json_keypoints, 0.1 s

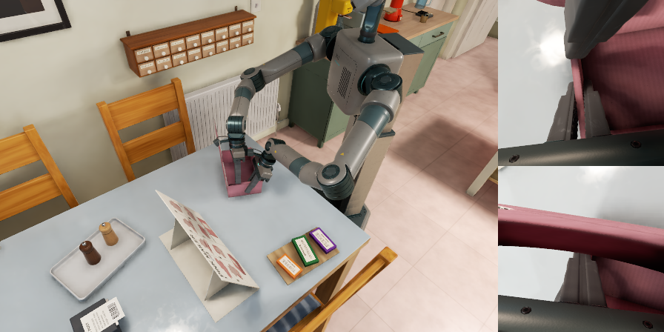R 638 195 99, 4 30 -95, -5 -95 -30, 0. L 595 203 38, 44 -1 -90, -4 -100 -1, 9. Base. Camera 833 1105 1100, -19 -69 -70, -97 24 2
{"right": {"points": [632.9, 158.9, 213.1, 638.5, 204.7, 101.9, 637.5, 185.7, 95.8]}, "left": {"points": [541.9, 204.2, 145.9, 594.3, 188.5, 38.2, 595.5, 217.3, 38.4]}, "base": [0.0, 0.0, 0.000]}

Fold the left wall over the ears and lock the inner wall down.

{"right": {"points": [632.5, 158.0, 195.0, 638.8, 204.1, 84.0, 637.8, 185.0, 77.8]}, "left": {"points": [542.0, 203.2, 145.6, 594.4, 189.5, 37.7, 595.5, 215.2, 38.1]}, "base": [-0.1, 0.0, 0.000]}
